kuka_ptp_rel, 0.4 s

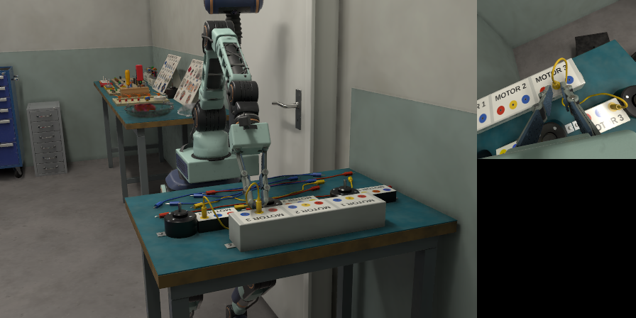R joints 4 30 -2 89 -3 26 6, 723 -75 920, 57 -9 -81, -16 -99 0, 22. Torso joints 219. Base. Camera 1827 -480 1333, -92 30 -26, 32 95 -2

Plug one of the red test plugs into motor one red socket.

PTP_REL {A1 -0.49, A2 -1.40, A3 -0.19, A4 -1.12, A5 0.18, A6 3.61, A7 0.67}
